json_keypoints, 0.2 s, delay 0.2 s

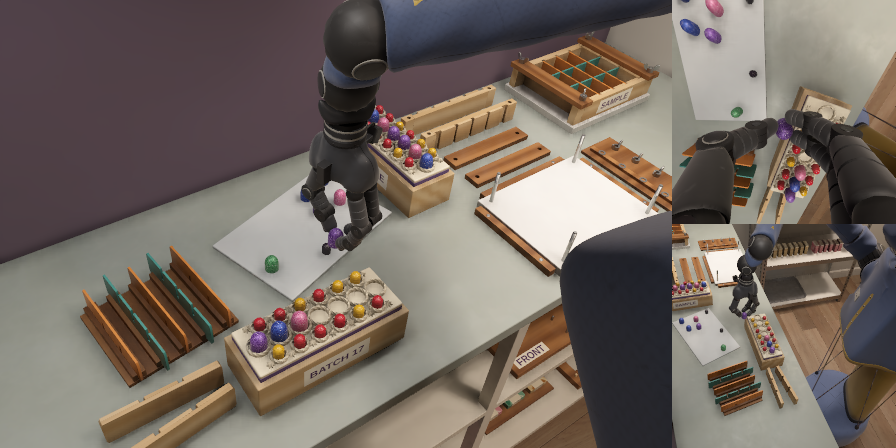R 673 70 170, 1 0 -100, -79 -62 0, 11, tips 0 -19 176, 15 10 176, -15 19 178. Camera -24 235 866, 70 -16 -69, -18 -98 4
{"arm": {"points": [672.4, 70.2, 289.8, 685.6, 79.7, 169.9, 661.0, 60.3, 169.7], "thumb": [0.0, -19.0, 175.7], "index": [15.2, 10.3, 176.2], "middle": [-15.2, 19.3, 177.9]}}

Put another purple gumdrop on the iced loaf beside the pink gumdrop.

{"arm": {"points": [589.2, 104.5, 283.9, 596.6, 111.3, 163.9, 581.4, 98.3, 163.9], "thumb": [0.0, -15.3, 174.3], "index": [15.2, 10.2, 176.3], "middle": [-15.2, 14.7, 176.2]}}
